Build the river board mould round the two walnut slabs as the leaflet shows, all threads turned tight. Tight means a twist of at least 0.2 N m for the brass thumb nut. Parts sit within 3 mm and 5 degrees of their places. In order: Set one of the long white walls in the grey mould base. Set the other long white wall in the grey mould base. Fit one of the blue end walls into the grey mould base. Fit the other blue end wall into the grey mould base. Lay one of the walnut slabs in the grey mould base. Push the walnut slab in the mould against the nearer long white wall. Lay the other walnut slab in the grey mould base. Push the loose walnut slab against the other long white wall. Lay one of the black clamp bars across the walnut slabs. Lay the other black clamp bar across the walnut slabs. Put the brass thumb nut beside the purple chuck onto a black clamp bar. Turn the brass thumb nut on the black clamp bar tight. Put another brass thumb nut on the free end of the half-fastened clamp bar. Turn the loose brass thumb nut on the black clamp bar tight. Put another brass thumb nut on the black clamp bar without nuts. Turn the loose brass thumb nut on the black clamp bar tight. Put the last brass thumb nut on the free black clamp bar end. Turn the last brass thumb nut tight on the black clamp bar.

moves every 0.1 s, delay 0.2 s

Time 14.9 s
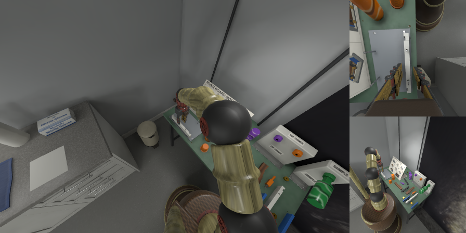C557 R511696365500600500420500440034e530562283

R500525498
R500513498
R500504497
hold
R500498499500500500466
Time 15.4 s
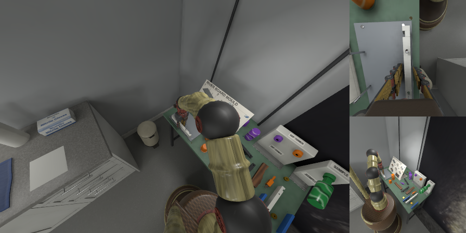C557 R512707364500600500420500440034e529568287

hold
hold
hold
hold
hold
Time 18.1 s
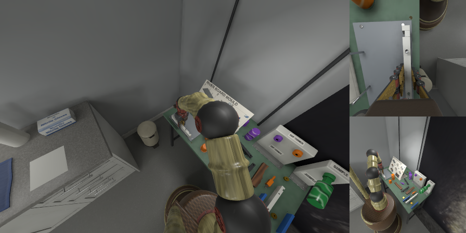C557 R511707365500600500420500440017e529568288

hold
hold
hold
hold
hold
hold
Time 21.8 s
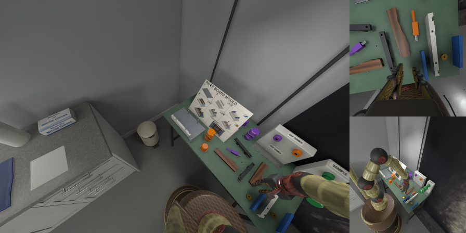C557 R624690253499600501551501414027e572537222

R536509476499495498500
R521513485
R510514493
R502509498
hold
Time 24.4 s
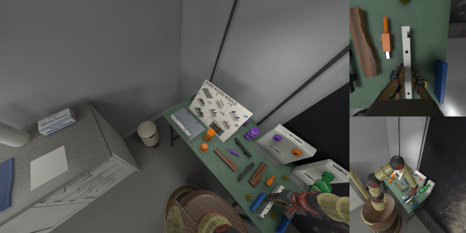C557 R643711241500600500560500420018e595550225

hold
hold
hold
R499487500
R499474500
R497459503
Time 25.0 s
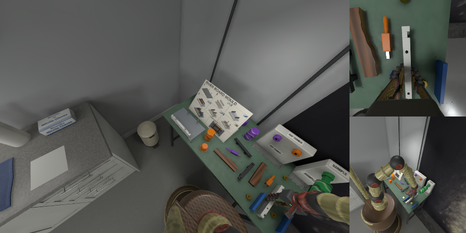C557 R643710241500600500560500420017e594549225

R493452507
R489451514500501500500
R486457520500502500500
R481464527500504501500
R476471533500506501500
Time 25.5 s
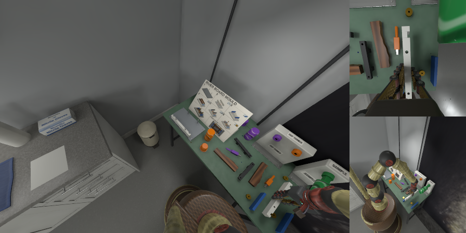C557 R639688247501600500559499419017e577538222

R471479541500510501500
R466485546500514501500
R462490551501517501500
R460492554501519500500
R459493556501520500500
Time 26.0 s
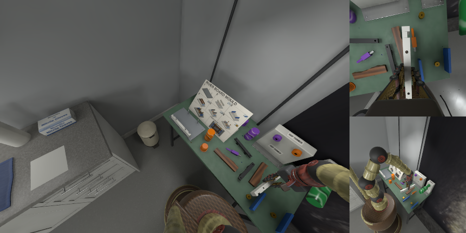C557 R624678268500600499542499409017e565535224

R459493556501520501500
R459494556501520501500
R459494556501520501500
R459493556502520501500
R459493555502520501500
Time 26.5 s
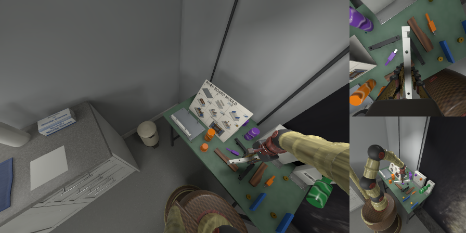C557 R603675297501600498507498400017e561535233

R460493555502520501500
R460493556501520501500
R459493556501520501500
R459494556501520501500
R459494556502520501500
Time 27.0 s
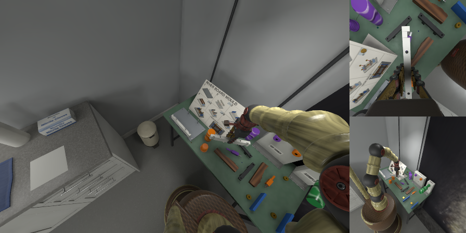C557 R582672326500600499471499404017e557539247

R459493556502520501500
R459493555501520500500
R459493556501520500500
R459494556502520501500
R460494554502519501500
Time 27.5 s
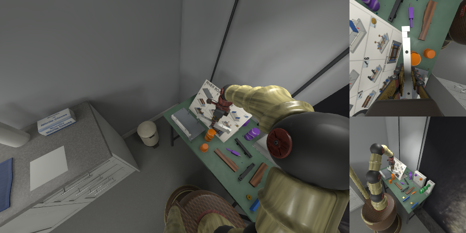C557 R560669355500600499439499420017e551546265

R464498549501516500500
R468503544501512500500
R474514536502508501500
R479524527502504501500
R486533517501502500500
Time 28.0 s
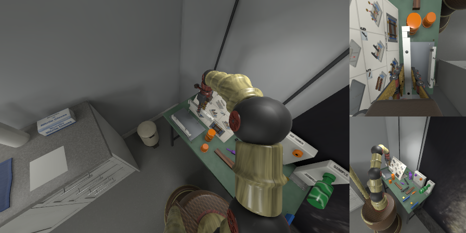C557 R543671379499600500421500438017e545558282

R491536510501501500500
R496531504
R499522500
R500510498
hold
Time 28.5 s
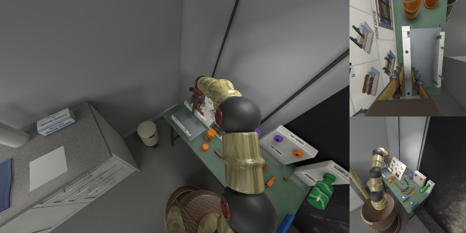C557 R538688384499600501420500440017e543567290

R500498499
hold
hold
hold
R501500498
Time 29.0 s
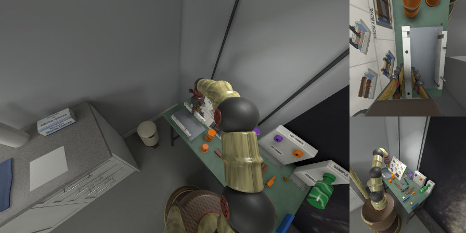C557 R538688385499600501420500440017e543568291

R502502498
R501503498
R500503499
R500504499
R500504498
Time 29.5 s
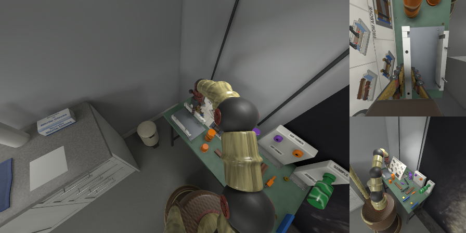C557 R538690385499600501420500440017e543569292

R500502498
hold
hold
hold
R500501498
R500505498
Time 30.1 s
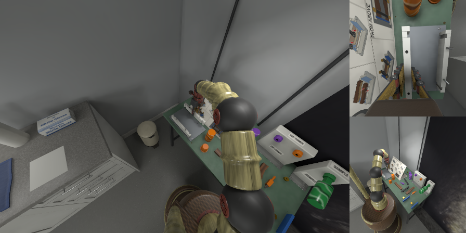C557 R539692385499600501420500440017e543570292

R500506498
R500503499
R500502498
R500502498
R500503498
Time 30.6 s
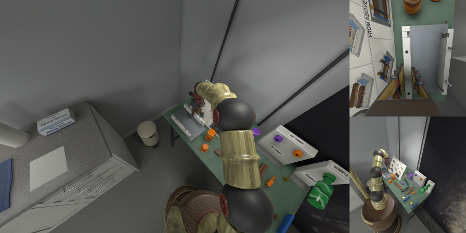C557 R538695385499600501420500440017e543571293

hold
hold
hold
hold
hold
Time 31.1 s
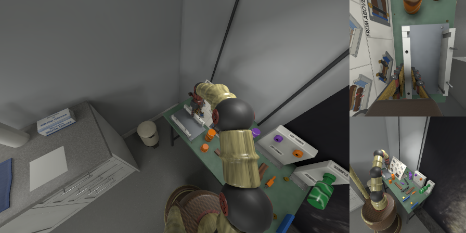C557 R538697385499600501420500440017e543572293

R500507498
R500517498
R500522498
R500519499
R500513498
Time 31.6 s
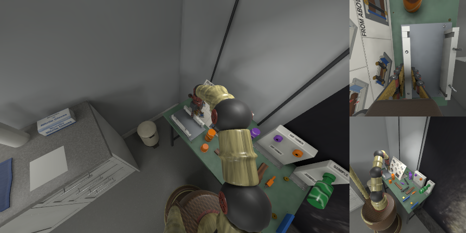C557 R538703385499600501420500440017e543575296

R500507498
hold
hold
hold
hold
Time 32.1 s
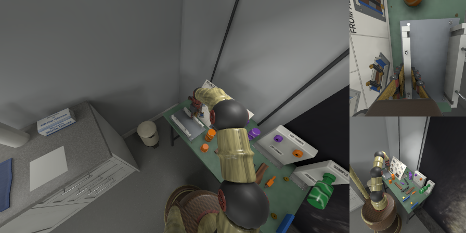C557 R538707385499600501420500440017e543577297

R501500499500500500513
hold
hold
R500500498
R500498498
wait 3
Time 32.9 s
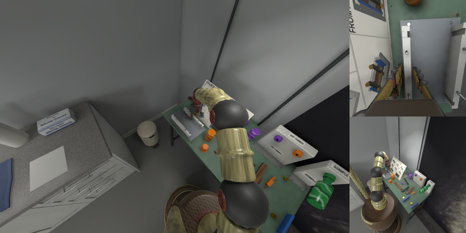C557 R539708385499600501420500440030e543577297

hold
R500487499
R500474498
R501459498
R502453495
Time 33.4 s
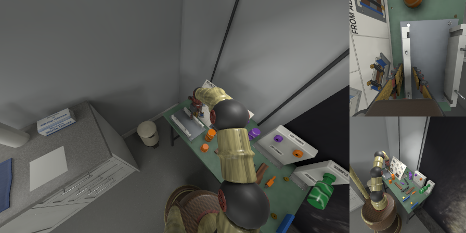C557 R539703384499600501420500440030e543575295

R505450491
R509453485499499500500
R513460479499498500500
R517468473500497500500
R520477466500494500500
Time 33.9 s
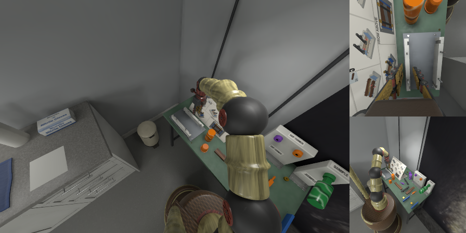C557 R542680379499600501421500439030e545561285

R524483461499491500500
R528490454499487500500
R532495448499483500500
R535499443499480500500
R536500442499479500500
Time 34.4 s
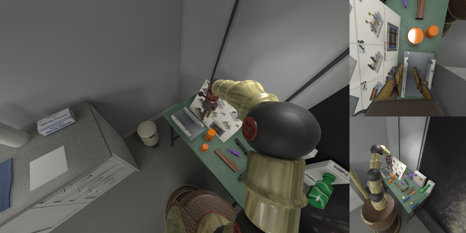C557 R556673358499600502434500425030e550548268

R536501441499479499500
R536501441499479499500
R536500441499479500500
R536500441499479500500
R536501442499479499500
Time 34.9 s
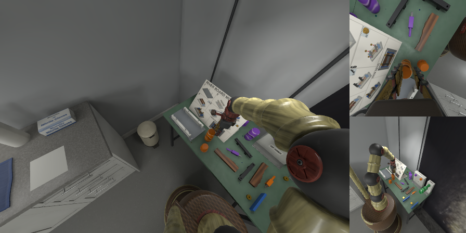C557 R574674329498600501467500406030e556540249

R536501442499479499500e507490474
R536501442499480499500
R537500442500480499500
R536502441499479499500
R536501441499479499500
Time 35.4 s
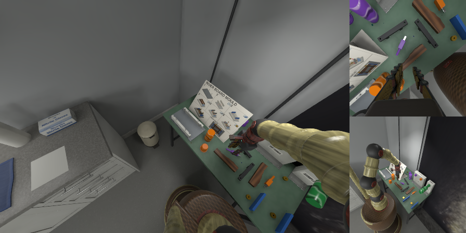C557 R593677300499600501503501400030e558535232

R536501442499479499500
R537500442499479499500
R537500442499479499500
R536501443499480499500
R533505447499483499500
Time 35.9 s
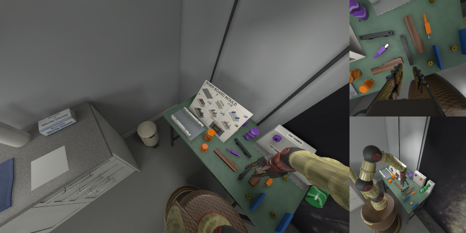C557 R612678270499600501541502409030e558534221

R530509453499486499500
R525517461498491499500
R520525469498494499500
R514532479
R509535486
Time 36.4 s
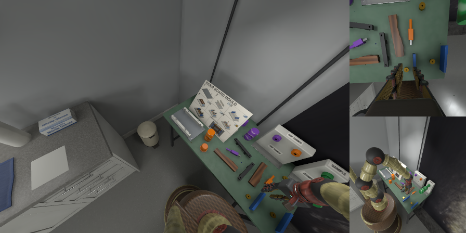C557 R627687247499600501560501420030e566536219

R504530492
R502521496
R500510499500500499500
hold
R499499500
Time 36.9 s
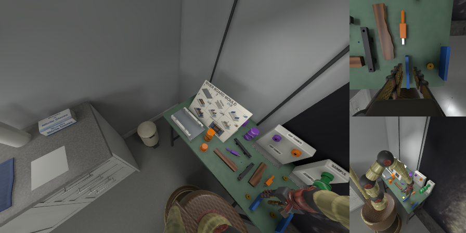C557 R629699244499600500560500420030e577541222

hold
hold
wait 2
R499500500
hold
hold
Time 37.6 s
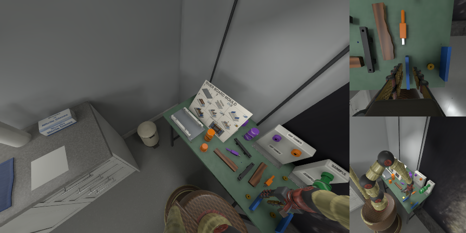C557 R629699244500600500560500420030e578542223

hold
R498506499
R498515499
R498522499
R499522500
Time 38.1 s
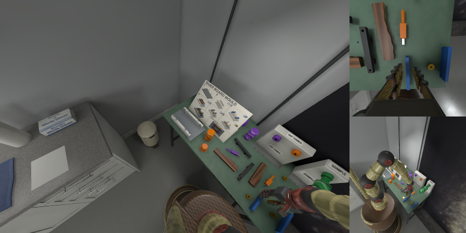C557 R629701244499600500560500420030e581543224

R499519500
R499514499
R498508499
hold
hold
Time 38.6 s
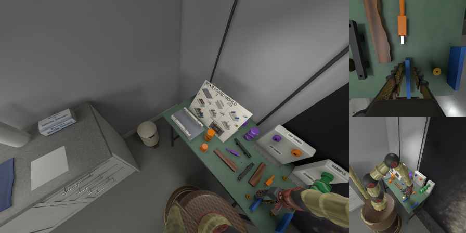C557 R628712244499600500560500420030e587548226

R499498499500500499470
hold
hold
hold
hold
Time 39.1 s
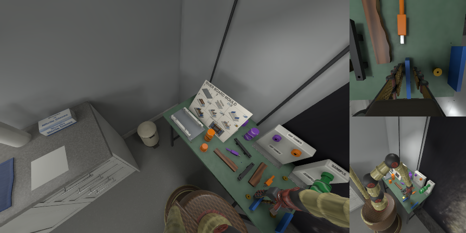C557 R628712244500600500560500420029e587548227

hold
hold
hold
hold
hold
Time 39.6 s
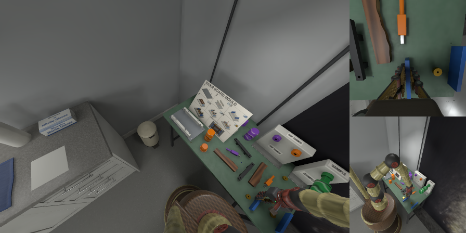C557 R628712244500600500560500420011e587548227

hold
hold
R499487500
R497476502
R488472509
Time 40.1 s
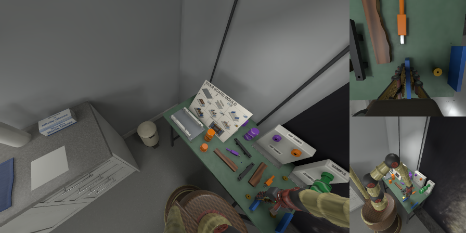C557 R628711244500600500560500420011e586547226

R476477518
R463483528
R455487536
R449490540
R448490541
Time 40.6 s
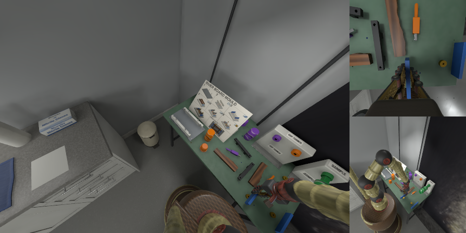C557 R615700255501600499560498420011e570540226

R448490541
R448490541
R448490541
R448490541
R448490541
